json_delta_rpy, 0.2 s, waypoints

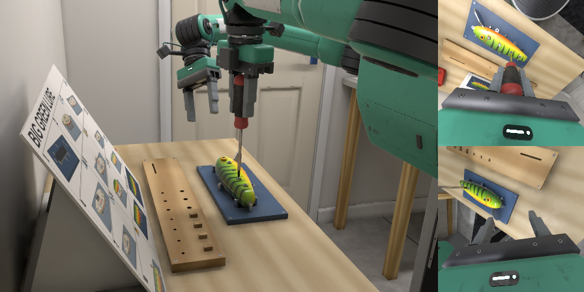R 514 -240 111, 0 50 -86, 50 -75 -44, 70. L 492 -15 181, 0 0 -100, -34 94 0, 29. Base. Camera 747 725 387, -26 -90 -34, -96 27 3

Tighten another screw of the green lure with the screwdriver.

{"right": {"position": {"x": -0.1, "y": 0.1, "z": 0.0}}, "left": {"position": {"x": -1.2, "y": 0.4, "z": 0.5}, "rotation": {"roll": 0.4, "pitch": -0.1, "yaw": 29.4}, "grip": 0.17}}
